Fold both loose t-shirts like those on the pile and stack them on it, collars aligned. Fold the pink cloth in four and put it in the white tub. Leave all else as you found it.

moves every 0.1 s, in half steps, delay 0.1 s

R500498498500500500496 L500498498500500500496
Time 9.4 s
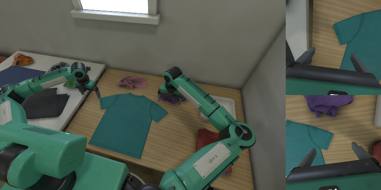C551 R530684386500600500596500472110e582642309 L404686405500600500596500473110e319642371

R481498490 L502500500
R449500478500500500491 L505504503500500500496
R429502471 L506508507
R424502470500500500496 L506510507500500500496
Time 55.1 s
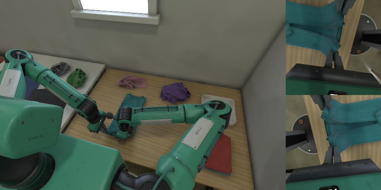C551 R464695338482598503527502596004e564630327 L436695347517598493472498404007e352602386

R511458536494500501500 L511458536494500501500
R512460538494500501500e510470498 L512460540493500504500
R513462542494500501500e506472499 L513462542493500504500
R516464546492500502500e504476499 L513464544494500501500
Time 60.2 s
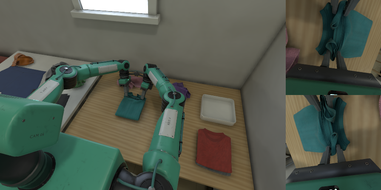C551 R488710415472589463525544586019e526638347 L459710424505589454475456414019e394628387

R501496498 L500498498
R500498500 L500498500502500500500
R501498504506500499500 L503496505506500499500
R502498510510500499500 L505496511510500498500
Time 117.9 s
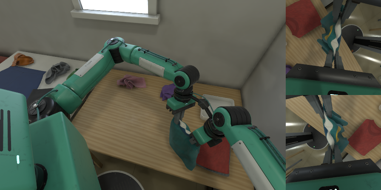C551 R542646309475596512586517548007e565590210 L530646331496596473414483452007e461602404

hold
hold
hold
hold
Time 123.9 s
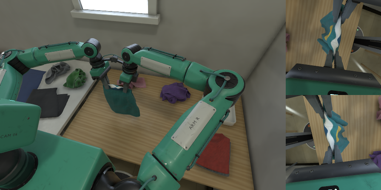C551 R469646378474596490527517595007e556590325 L445646385516596478473483405007e345602388

R479498419484500504500e510506491 L477498419484500504500
R480498420483500504500e510504491 L478500421484500504500
R480498422483500504500e512506491 L477500423483500504500
R480500422483500504500e511510493 L479500425483500504500
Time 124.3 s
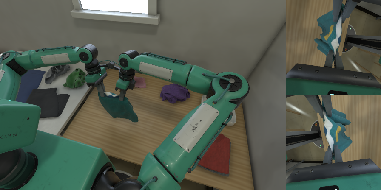C551 R465646363471594480526527592007e558590323 L441646370514594468474472407007e342604387

R481500424483500504500e509508494 L479500425483502506500
R481500424483500506500 L479502425483502506500
R483500424483500506500 L479502425483500504500e493508498
R483500426484500504500 L479502427484500504500
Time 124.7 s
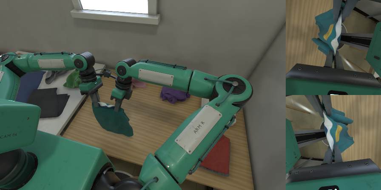C551 R461647347467589469525540588007e561592321 L436647354510589457475460412007e340606387

R481500426484500504500 L479502427484500504500
R481502426483500504500e504512499 L479502427483500504500
R482504428483500504500e504510499 L480502429483500504500
R481504426483500504500e506512499 L479506427483502504500
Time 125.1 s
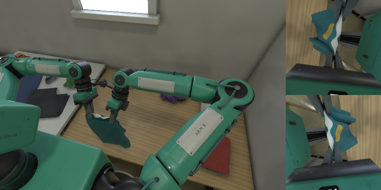C551 R457647331465584459524551583007e562594320 L432647338508584446476449417007e338608386

R482512422484500504500 L478514423486500503500
R481522416488500503500 L477524417488500503500
R478536415490500502500 L478536415488500503500
R480546420490500502500e497532511 L480546420488500503500e510534499
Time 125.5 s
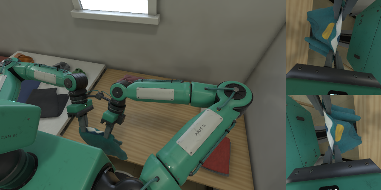C551 R452651315462578450523560577007e563598320 L428651322506578438478440423007e338613386

R484552438488500503500e493538514 L484552438491500504500
R491556455488500503500e497542511 L489556455491500504500
R496556476493500504500 L495556479492500502500
R498556492497500503500 L498556492494500501500
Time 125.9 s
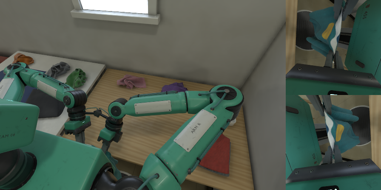C551 R449662301460573444521566572007e561605323 L424662308503573432479434428007e340620386

R500558500496500501500 L500558500496500501500
R500562502 L500560502
R500562502498500500500 L500560502498500500500
R500558502498500500500e493534504 L500558502496500501500
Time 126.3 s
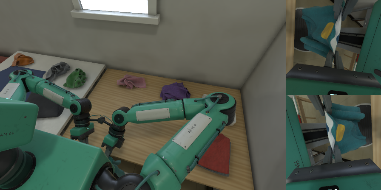C551 R449675301460571442520569570007e561615324 L424675308503571430480431430007e339630384

R500552502496500501500 L500554502496500501500
R501546506 L501548504
R504540509 L503540512500500500500
R506540517500500500500 L507538519
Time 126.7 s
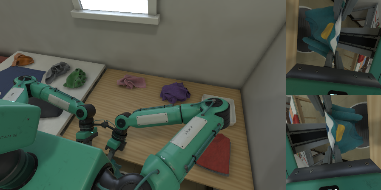C551 R449687302459569440520571568007e560623324 L424687309502569428480429432007e338638383

R508534531 L510534531500500500500e501508498
R511532545 L513532542e502504500
R514530554 L515530552e504502501
R517528558 L517528558
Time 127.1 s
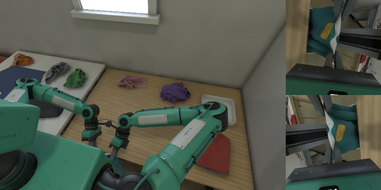C551 R451695308459569440520571568007e559627323 L426695316502569428480429432007e339640382

R518526562e491506506 L518526562
R518524564 L520522563
R517518560 L519518559
R516514556 L516514556
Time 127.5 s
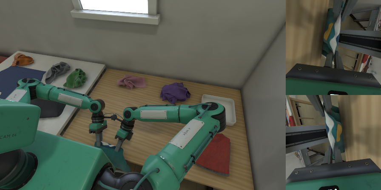C551 R455701322459569440520571568007e558629324 L430701329502569427480429432007e340641382

R513510552 L515510552
R512508548e488502511 L514508548e518496506
R512508547e488500511 L514508546e518496506
R511508545e488502511 L514508546e518498506
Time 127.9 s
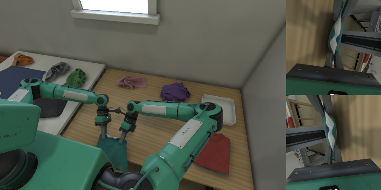C551 R458704333459569440520571568007e556630326 L434704341502569427480429432007e344642383

R513508544e486504512 L513508544
R514506546 L513506544
R514506546 L513504544
R511506545 L513506544
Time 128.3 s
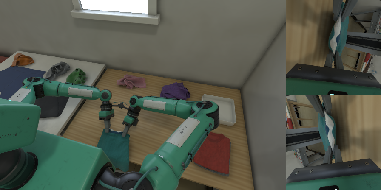C551 R462706344459569440520571568007e554631328 L437706351502569428480429432007e347641384

R511506545 L513506544
R513504542e481504515 L513504544
R513504544e481500515 L513504544
R511504545e479502516 L513504542
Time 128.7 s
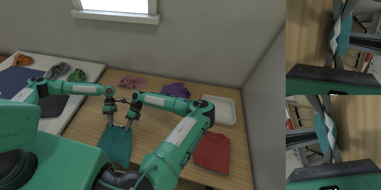C551 R464707354459569440520571568007e551632330 L440707361502569427480429432007e352642385

R511504543e481506513 L513502542
R511502543e477506516 L513502544
R513500542e477504516 L513502542
R510500541e475506517 L512500540
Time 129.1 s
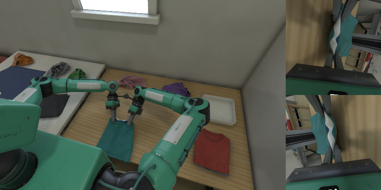C551 R467708363459569440520571568007e547632333 L443708371502569427480429432007e357642385

R510500541e477506514 L512498540
R511500536e477506514 L512498538
R508498523 L506498523
hold
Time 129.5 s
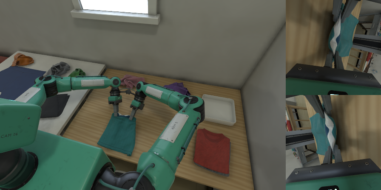C551 R470708372459569440520571568007e543633336 L445708380502569427480429432007e363642386

hold
hold
hold
hold
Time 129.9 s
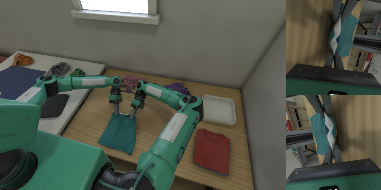C551 R470708373459569440520571568007e542633337 L445708381502569428480429432007e363641386

R498500500 L500500500
L498500500
hold
hold
hold
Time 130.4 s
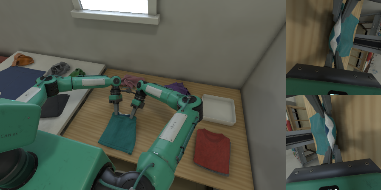C551 R470709374459569440520571568007e542633337 L445709381502569428480429432007e363642386

R500498498500500500505 L501498498500500498503
R501498498500500500511 L501498498500500498512
hold
R500498498500500500510 L500498500500500500509
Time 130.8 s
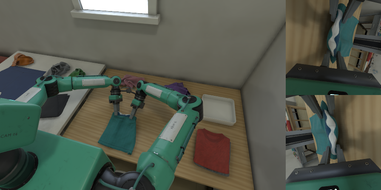C551 R470709374459569440520571568018e542633337 L446709381502569427480429432019e363642386

R500498500
R500498502 L502498500
R504498507502500500500 L504496507502500500500
R506496517504500499500 L504494517504500499503
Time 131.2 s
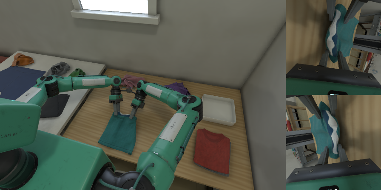C551 R470709374459569440520571568028e542633337 L446709382502569427480429432028e363642386

R509492527504500499500 L507492529506500499500
R508490533504500499504 L509490535506500499500e524488504
R508488531506500499500 L508490531506500499500e522486505
R508486523508500498500 L505488521506500499500
